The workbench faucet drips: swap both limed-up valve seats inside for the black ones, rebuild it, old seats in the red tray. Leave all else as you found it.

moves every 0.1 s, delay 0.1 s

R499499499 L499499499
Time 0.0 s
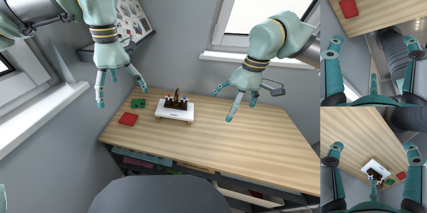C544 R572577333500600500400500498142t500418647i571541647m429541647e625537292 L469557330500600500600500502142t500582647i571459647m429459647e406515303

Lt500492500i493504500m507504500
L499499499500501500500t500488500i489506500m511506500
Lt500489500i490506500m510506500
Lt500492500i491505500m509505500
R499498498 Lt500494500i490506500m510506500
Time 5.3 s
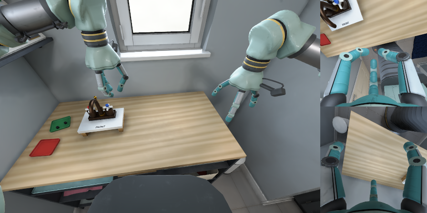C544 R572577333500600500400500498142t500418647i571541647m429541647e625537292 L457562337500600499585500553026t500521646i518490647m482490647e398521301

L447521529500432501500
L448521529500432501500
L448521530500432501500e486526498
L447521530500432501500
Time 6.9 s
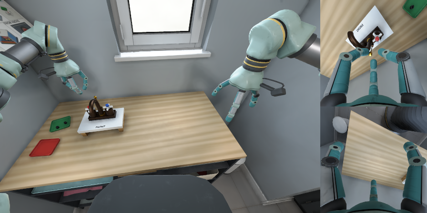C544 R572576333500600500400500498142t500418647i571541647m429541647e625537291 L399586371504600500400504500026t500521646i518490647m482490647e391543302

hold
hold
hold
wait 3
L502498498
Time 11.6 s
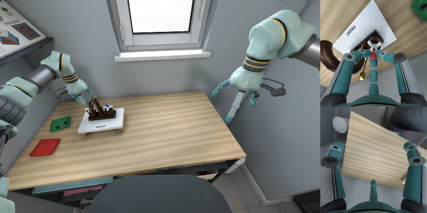C544 R572576333500600500400500498142t500418647i571541647m429541647e625537292 L398611372504600501400504500011t500514645i512493646m488494645e389558301

hold
L497500490t500486492i481512487m519508488
L492503480t500488494i484511490m516507491
L485510466t500489495i486510491m514506492
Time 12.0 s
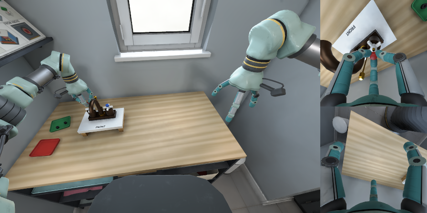C544 R572577333500600500400500498142t500418647i571541647m429541647e625537291 L398611371504600501400504500011t500514645i512493646m489494645e388559299

L480517457t500491495i487509492m513505493
L479529454t500491495i487508492m511505494
L480541457t500491496i487507493m510504495
L484550463t500492496i488507493
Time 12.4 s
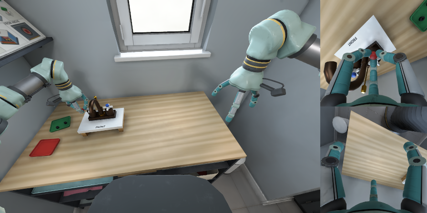C544 R572576333500600500400500498142t500418647i571541647m429541647e626537292 L392617360504600501400504500012t500514645i513493646m489493645e377564288

L487552470m509504495
L491545477
L493535483i489507494
L496521489m509504496
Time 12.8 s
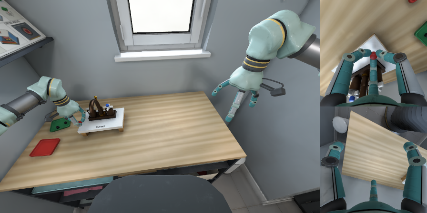C544 R572576333500600500400500498142t500418647i571541647m429541647e626537292 L388632351504600501400504500012t500514645i513493646m488493645e373571280

Lt500493497
L500503497
Li489506494
hold
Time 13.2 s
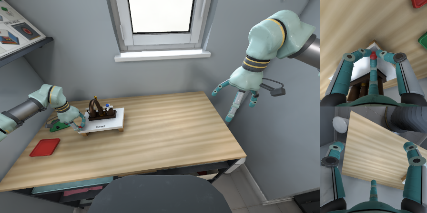C544 R572576333500600500400500498142t500418647i571541647m429541647e626537292 L387636349504600501400504500013t500514646i513493646m488493646e373572279

hold
hold
L500500499
L500501499t500494498i492505496m507503497
L500502499t500498499i497502499m502501499
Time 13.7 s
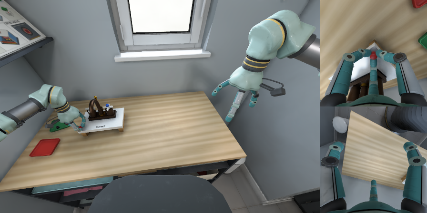C544 R572576333500600500400500498142t500418647i571541647m429541647e625537292 L387637349504600501400504500013t500514646i513493646m488493646e373573279

L501501499500501500500t500501500i501500500m499500500
Lt500502500i502499500m498499500
L501500499500502500500t500504500i503499500m497498500
L500500499t500504500i503499500
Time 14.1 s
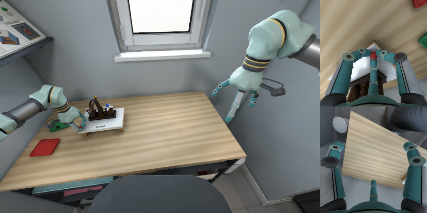C544 R572576333500600500400500498142t500418647i571541647m429541647e625537292 L387637349504600501400504501016t500515646i514492646m486492646e373573279

L500498499500502500500i503499500
L500491499t500504501i503498500
L500482498t500501500
L500471499m498499500
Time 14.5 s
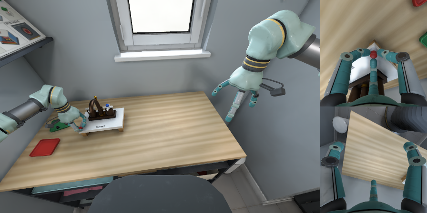C544 R572577333500600500400500498142t500418647i571541647m429541647e625537292 L387636349504600500400504502022t500520646i517490646m485491646e373572279

L500463499t500500501
L501458498t500501501
L502456501t500506501i504498501m495497501
L507455512500497500500t500514500i511493500m488493500
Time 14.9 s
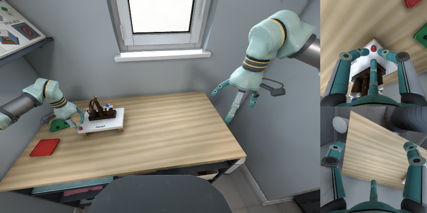C544 R572576333500600500400500498142t500418647i571541647m429541647e625537292 L387628349504600501400504503024t500520646i518490646m483490646e372568279

L513457528500494500500t500514500i513493500m487492500
L522467545500490499500t500510500
L527478556500488499500m495497500
L526491553499489499500
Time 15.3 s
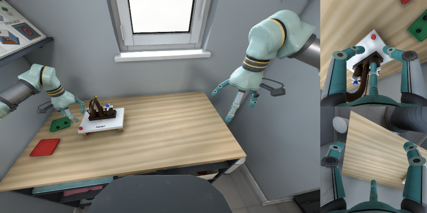C544 R572576333500600500400500498142t500418647i571541647m429541647e626537292 L391615358504600501400504496054t500535647i530483646m470482646e379562290

L522499543500491500500
L514501526500494500500
hold
L502499504
